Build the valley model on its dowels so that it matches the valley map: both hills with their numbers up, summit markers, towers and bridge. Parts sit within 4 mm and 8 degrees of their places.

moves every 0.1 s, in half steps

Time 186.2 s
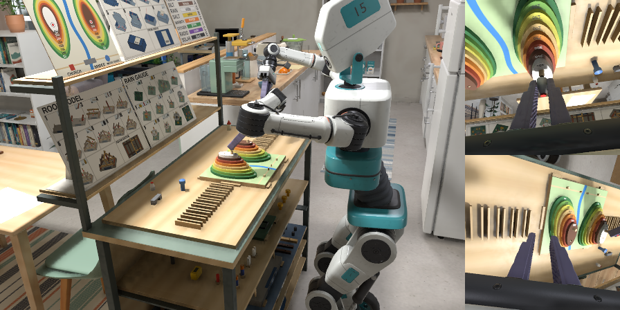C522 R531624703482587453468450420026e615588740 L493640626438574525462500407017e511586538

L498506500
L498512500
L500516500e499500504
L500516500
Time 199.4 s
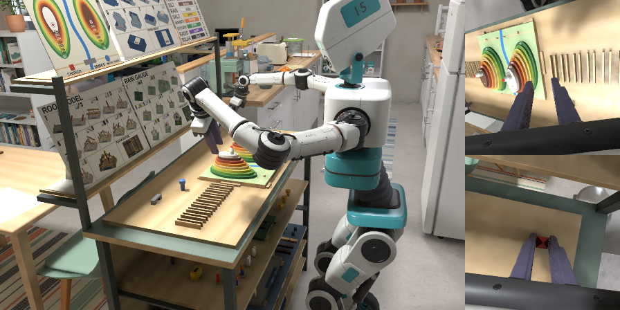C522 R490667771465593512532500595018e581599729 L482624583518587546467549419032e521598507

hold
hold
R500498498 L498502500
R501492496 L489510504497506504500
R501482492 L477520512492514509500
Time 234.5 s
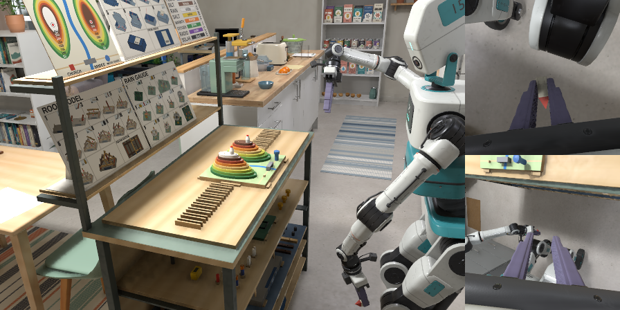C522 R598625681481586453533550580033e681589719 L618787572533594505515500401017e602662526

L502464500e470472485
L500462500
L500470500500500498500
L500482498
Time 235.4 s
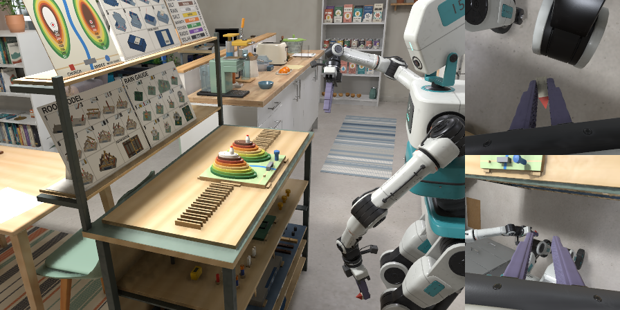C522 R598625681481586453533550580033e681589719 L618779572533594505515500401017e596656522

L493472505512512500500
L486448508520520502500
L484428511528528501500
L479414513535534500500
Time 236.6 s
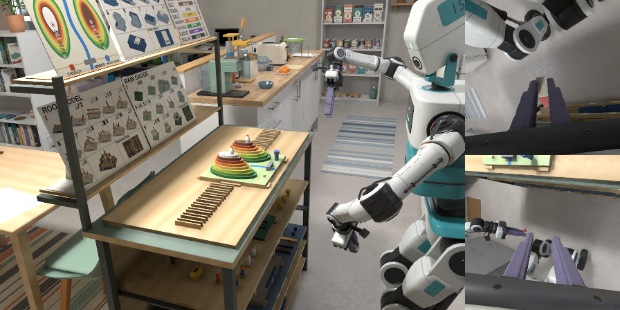C522 R597627671481587453533550580033e680590719 L605726579538580545447559440017e591629488

R497514449 L479404517542530518500
R499514449 L477404516541530520500
R499514449 L479406515541530522500
R497514449 L479406517540528524500
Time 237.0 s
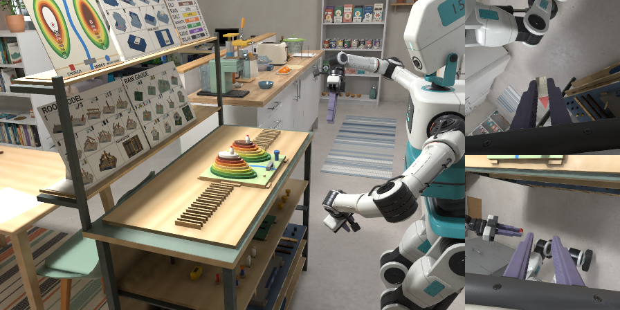C522 R597631659481587454533550580033e677590718 L600704583539570560426563474017e596624478

R497514449 L477404516540526524500
R499514449e483490495 L477404514542524526500
R499514449 L479406515542522528500
R497514449 L479406515542522528500
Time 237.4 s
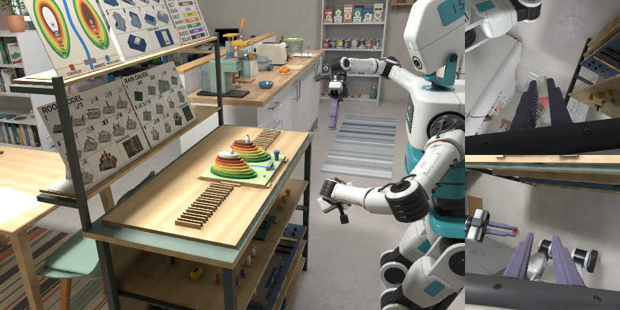C522 R596634648481587454533550580033e673588717 L595683586537558572413548507017e601621472

R497516449 L477404516539520529500
R497514449 L477404516539518531500
R499514451 L477406514539516531500
R500512455 L479416513535512529500e505490493
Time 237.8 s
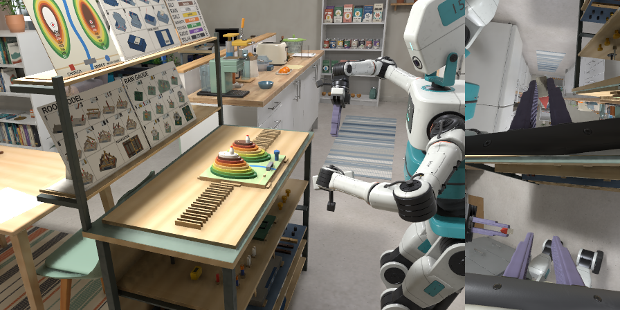C522 R596637636481587454533550580033e666587715 L590662589536544582407520530017e603619470

R498510463 L484430511530510526500
R498508475e485488491 L488452508521508518500
R499504486e491492494 L493474505513504508500
R499500494 L498488502
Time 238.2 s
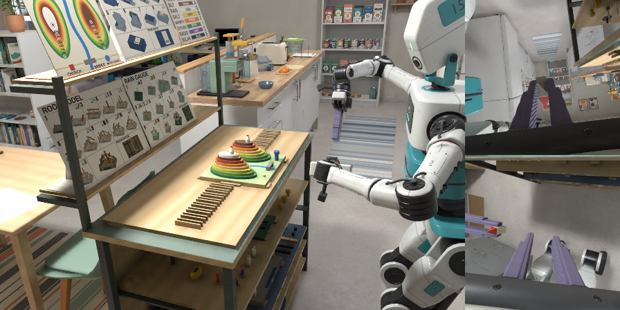C522 R595639630481587454533550580033e663586713 L588650591535535587407501537017e604618469

L500496502502500500500
hold
hold
B501500500
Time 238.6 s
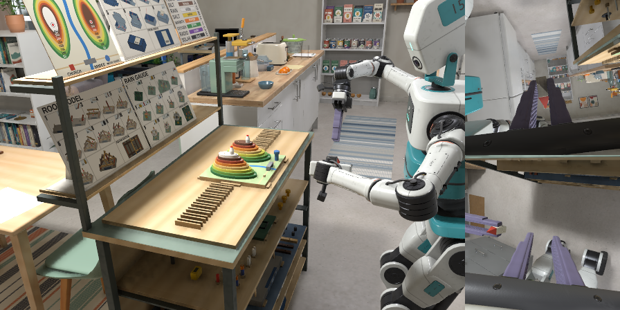C522 R595639630481586453533550580033e662586713 L588650591535534587407501537017e604618469

B507500500
B518500500
B530500500
B541500500
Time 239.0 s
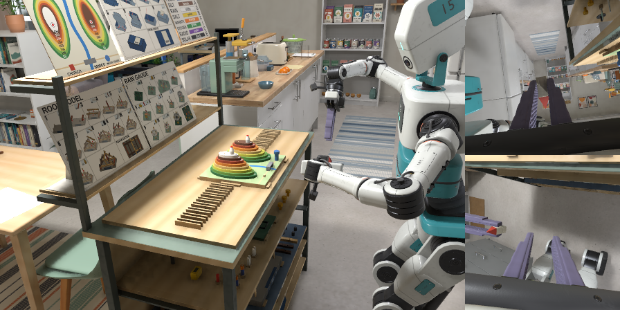C522 R586639633481586453533550580033e656586716 L579650594535534587407501537017e597618471

B550500500
B556500500
B560500500
B562500500
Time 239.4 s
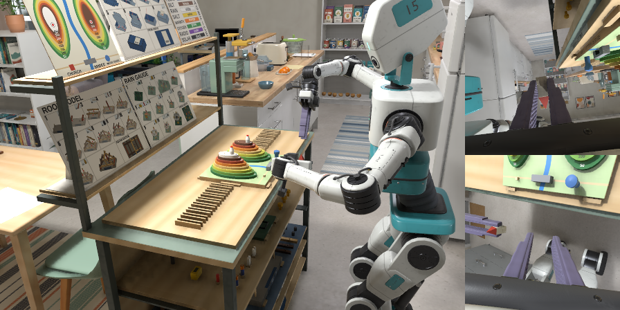C522 R562639641481586453533550580033e632586723 L554650602535534587407501537017e574618479

B561500500
B557500500
B550500500
B542500500
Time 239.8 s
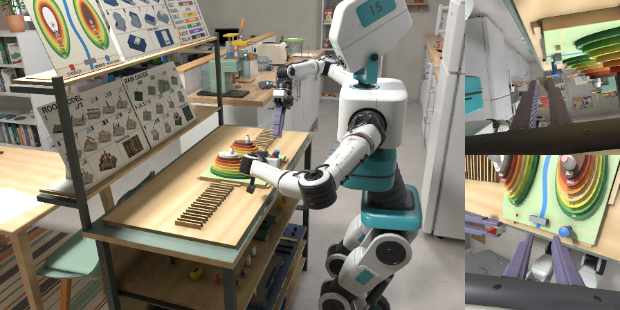C522 R538639649481586453533550580033e608586731 L531650610536534587407501538017e549618487

L502498498500500502500 B532500500
B520500500
B508500500
hold
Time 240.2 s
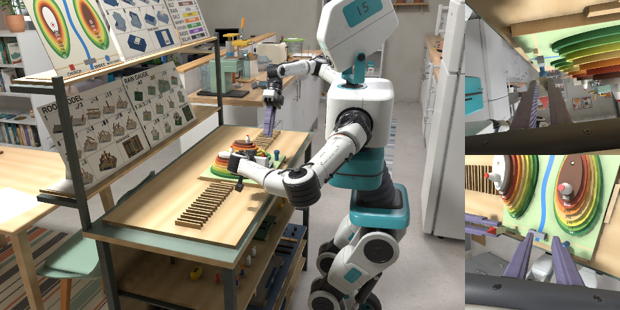C522 R531639652482586453533550580033e598586735 L523650612535535587407500538017e540618491

hold
hold
hold
hold
hold
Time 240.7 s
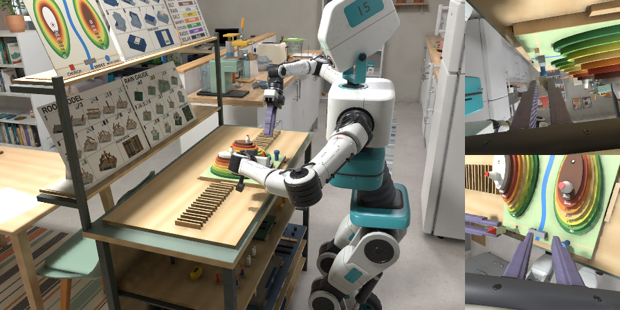C522 R532639651481586453533550580033e599586735 L524650612535535587407500538017e540618490

L500506500
L502512500
L502520502
L502524502500498502500
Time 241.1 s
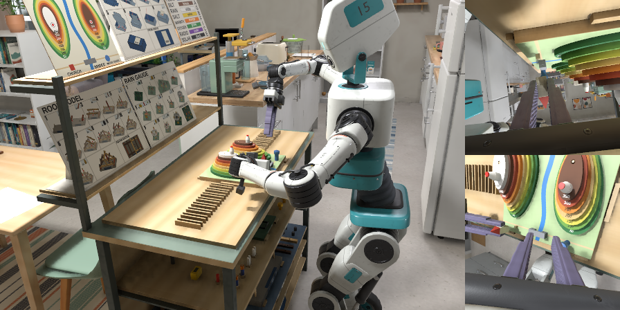C522 R532639651481586453533550580033e599586735 L524653612535535587407500537017e540619491

L502526502
L502524500498498502500
L500516500
L500508500
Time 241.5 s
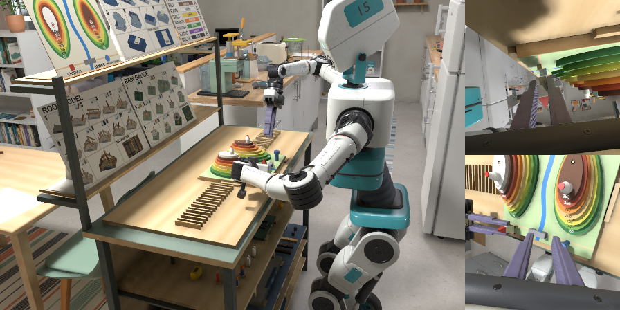C522 R532639651481586453533550580033e599586735 L524657613534536587407499536017e540620491

L500504500
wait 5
L502500500
hold
hold
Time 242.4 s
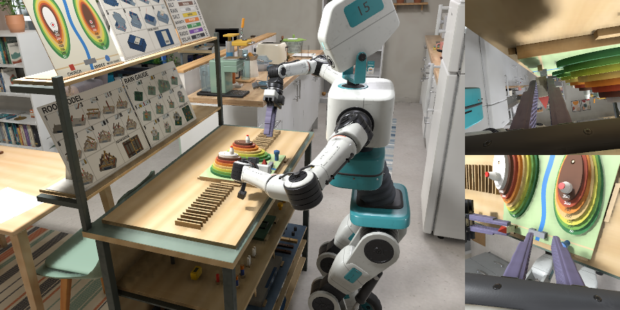C522 R532639651481586453533550580033e599586735 L524658613534536587407499536017e540620491

hold
L500502500
L500506500
L500510500
L500514500
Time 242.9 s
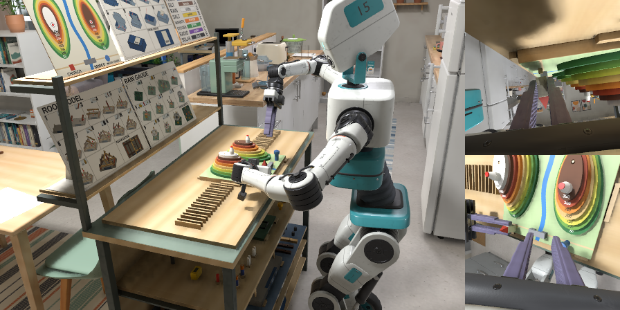C522 R532639651481586453533550580033e599586735 L525660613534536587407499536017e540620491

L500516500
L500514500
L500512500
L500510500
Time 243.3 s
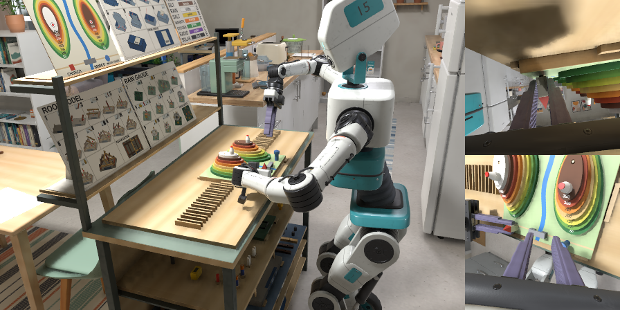C522 R532639651481586453533550580033e599586735 L525663613534536587407499536017e540622491

L500506500
hold
hold
L500500500500502500515
hold
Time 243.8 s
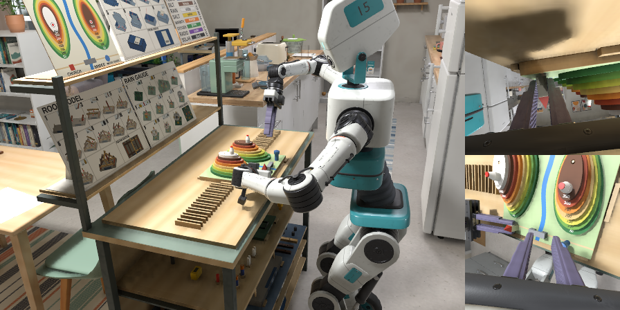C522 R532639651481586453533550580033e599586735 L525663613534536587407499537017e540622492

hold
hold
hold
hold
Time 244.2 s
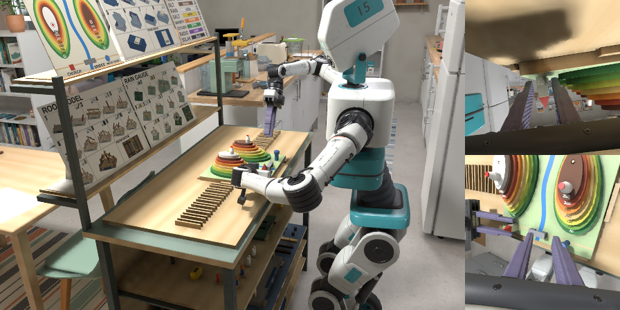C522 R532639651481586453533550580033e599586735 L525663613534536587407499537032e540622492

L497498495
L494494487
L490486476
L484476463
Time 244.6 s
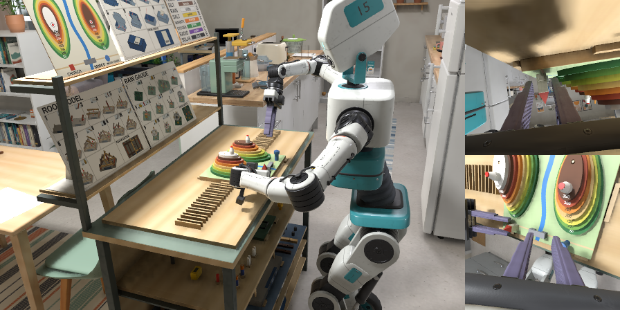C522 R532639651481586453533550580033e599586735 L523661608535536587407499537032e541621490

L480456452
L477434445
L478420443500500500500
L478416443
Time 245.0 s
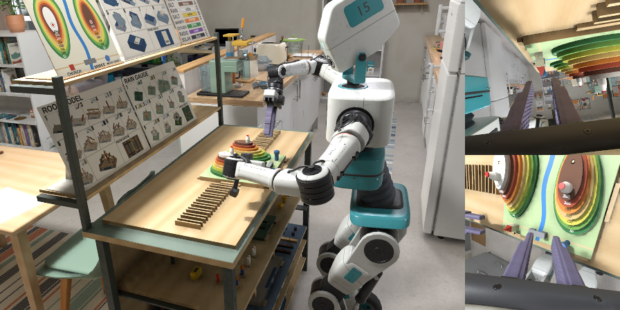C522 R532639651481586453533550580033e599586735 L518646596534536587407499536032e547613485

L481428450
L486448465
L491470482
L497490493
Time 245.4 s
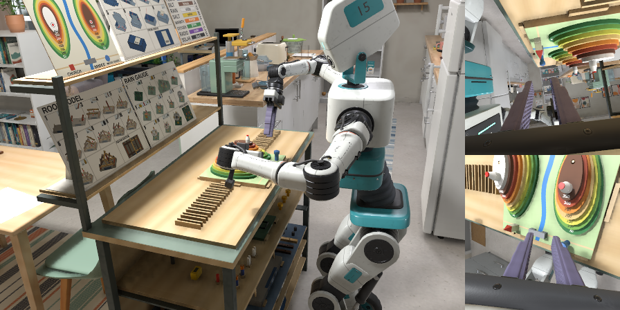C522 R532639651481586453533550580033e599586735 L515635589534536587407499537032e550609482

L500498500
hold
hold
hold
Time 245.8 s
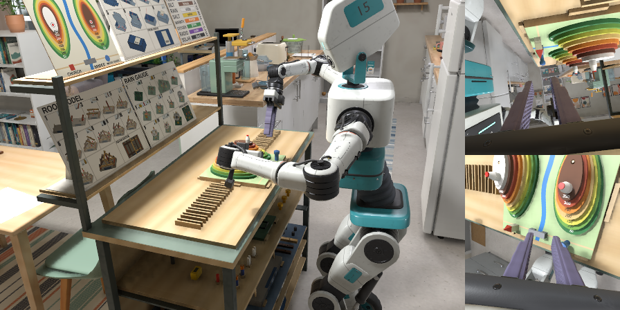C522 R532639651481586453533550580033e599586735 L515635589534536587407499537032e550609482

hold
hold
hold
